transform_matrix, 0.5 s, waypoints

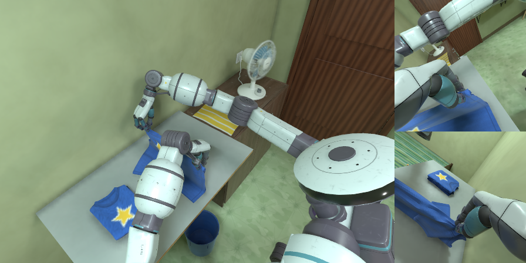R 969 -84 162, 0 1 -100, 9 100 1, 0, tips 21 48 153, 30 63 155, 5 60 153. L 617 -38 151, 0 0 -100, 10 99 0, 0, tips 21 -44 154, 30 -64 155, 5 -63 155. Camera 267 518 970, 40 -61 -69, -84 -54 0
right matrix: -0.996 0.091 -0.002 0.969 0.091 0.996 0.007 -0.084 0.003 0.006 -1.000 0.162; gripper: 0.000; thumb: 0.021 0.048 0.153; index: 0.030 0.063 0.155; middle: 0.005 0.060 0.153
left matrix: -0.995 0.102 0.002 0.617 0.102 0.995 0.004 -0.038 -0.001 0.004 -1.000 0.151; gripper: 0.000; thumb: 0.021 -0.044 0.154; index: 0.030 -0.064 0.155; middle: 0.005 -0.063 0.155

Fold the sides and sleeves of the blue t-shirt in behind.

right matrix: -0.996 0.091 0.000 0.966 0.090 0.995 0.044 -0.123 0.004 0.044 -0.999 0.133; thumb: 0.025 0.080 0.139; index: 0.028 0.041 0.144; middle: 0.007 0.053 0.148
left matrix: -0.995 0.102 0.009 0.613 0.102 0.994 0.038 -0.076 -0.006 0.038 -0.999 0.123; thumb: 0.025 -0.078 0.140; index: 0.028 -0.041 0.145; middle: 0.007 -0.052 0.149
